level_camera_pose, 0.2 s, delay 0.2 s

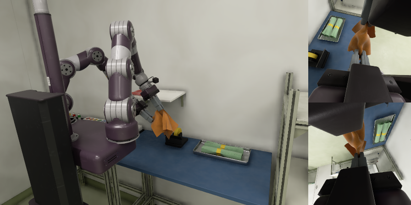R 12 320 1025, 50 84 -19, 51 -11 85, 5. L -39 394 1057, 70 58 -41, -51 0 -86, 10. Base. Camera 1480, -2 27 96, 100 6 0
R503580506550584481551489585005 L490599514570558459449500414010 B500500500

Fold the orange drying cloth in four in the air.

R503576506551584481551489585000 L490594514570558459449500414005
